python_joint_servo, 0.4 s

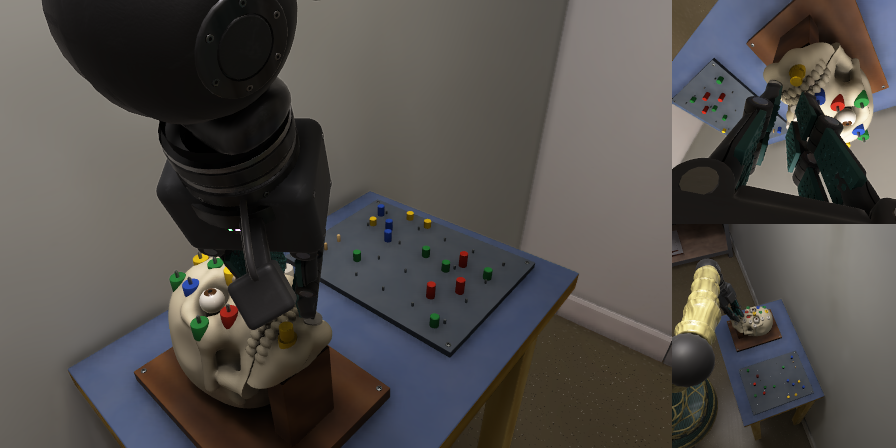R joints 140 6 69 119 -65 -78 140, 505 119 181, 32 -28 -91, 67 74 0, 17. Torso joints 460. Camera 240 244 414, 71 -46 -54, -57 -82 -5
arm.servo_j([2.451, 0.107, 1.205, 2.082, -1.136, -1.358, 2.439])
arm.gripper.move(0.017)
torso.move(0.460)

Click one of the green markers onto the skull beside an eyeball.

arm.servo_j([2.460, 0.213, 1.172, 2.154, -1.170, -1.367, 2.405])
arm.gripper.move(0.023)
